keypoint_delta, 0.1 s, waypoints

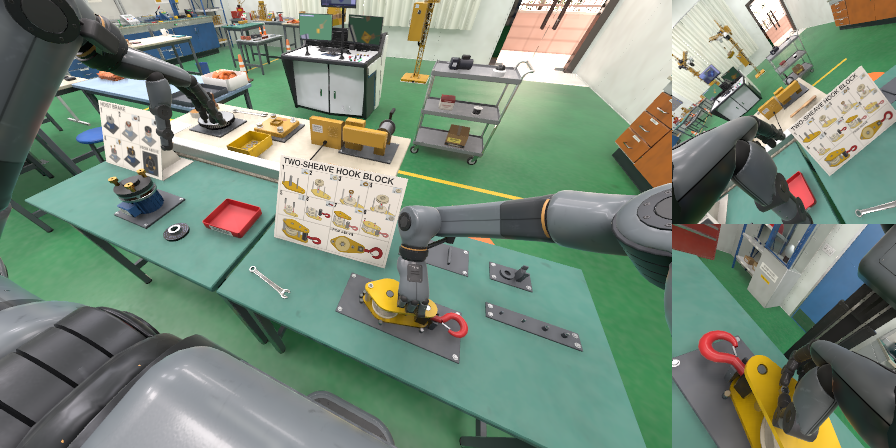R 193 567 248, 1 100 -1, -11 -1 -99, 2, tips 17 31 107, 25 56 108, 6 44 71, -13 40 63. L -273 191 425, 0 100 0, -40 0 -92, 96, tips 17 13 122, 29 -106 123, 6 -107 125, -18 -107 121. Base. Camera 1437, 0 73 68, 100 0 0

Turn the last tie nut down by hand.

R501500501508500492487500512t501505499i500495498m500500496r500500496 L500500499499500501499500501 B500500500
